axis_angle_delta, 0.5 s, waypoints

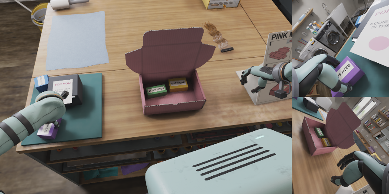R 463 -311 1034, 0 0 -100, 91 42 0, 30, tips 13 18 104, 18 61 105, 4 60 105. L 469 428 898, -2 -7 -100, -22 -97 7, 52, tips 13 -6 105, 18 -70 105, 3 -71 105. Base. Camera 105 112 1606, 53 -8 -84, -13 -99 1

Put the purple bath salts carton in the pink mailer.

right position: 0.0 0.0 0.0; thumb: 0.0 0.0 0.0; index: 0.0 0.0 0.0; middle: 0.0 0.0 0.0
left position: 0.2 -0.3 5.5; rotation: -0.04 0.01 -1.00 1.5; gripper: 3.6; thumb: 0.0 -1.6 -0.1; index: 0.0 1.1 -0.1; middle: 0.0 0.6 -0.1
